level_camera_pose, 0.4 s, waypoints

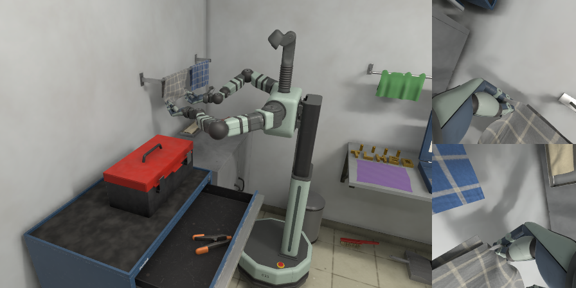R -180 512 1773, -81 -58 -6, -58 79 21, 0, tips 12 37 105, 22 40 105, 3 40 106, -10 38 102. L -261 520 1578, -67 -61 43, 58 -79 -22, 0, tips 12 -33 106, 19 -42 106, 6 -42 107, -10 -38 103. Base. Camera 1734, 1 44 90, 100 -2 0
R455628693419442494442579521000t500500500i500500500m500500500r500500500 L435630645433439543558421478000t500500500i500500500m500500500r500500500 B500500500

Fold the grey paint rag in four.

R457627693416446495446582520000t504522489i494490495m501492496 L437629644431442544555419480000t503473489i497515493m499509495r500499500
